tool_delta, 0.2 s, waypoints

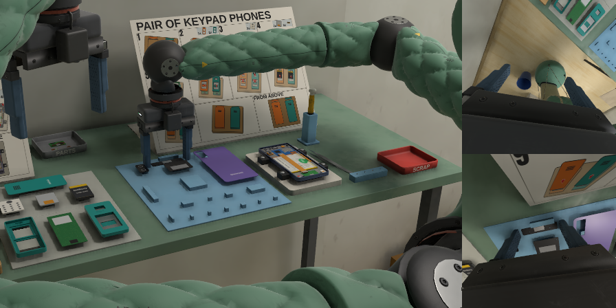R -120 592 1297, 1 100 0, 89 0 46, 79. L -204 303 784, 0 100 0, 64 0 77, 110. Camera 604, 1 41 91, 100 -3 0

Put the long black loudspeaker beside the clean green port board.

R500500500500500500489 L500500500500500500500
